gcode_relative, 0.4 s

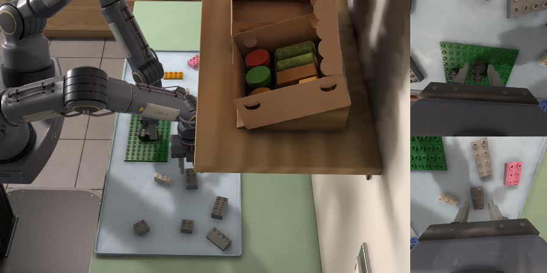R 572 -164 58, 0 0 -100, 99 10 0, 43. L 451 2 45, 1 0 -100, 1 -100 0, 43. Base. Camera 646 -1363 1449, -2 69 -72, 100 2 -1

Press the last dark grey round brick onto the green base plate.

T2 G91 G1 X70.5 Y12.9 Z21.7 A0.1 B0.0 C0.7 S43.0
